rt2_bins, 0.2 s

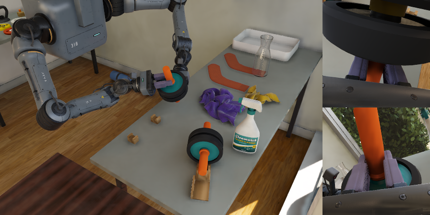R 498 63 207, 83 52 20, 55 -72 -42, 27. L 492 115 94, 32 -83 -46, -94 -32 -8, 27. Base. Camera 1099 -796 826, -49 64 -59, 81 59 -3

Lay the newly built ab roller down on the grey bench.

0 144 106 117 148 147 105 254 141 116 123 149 147 107 253 128 128 128
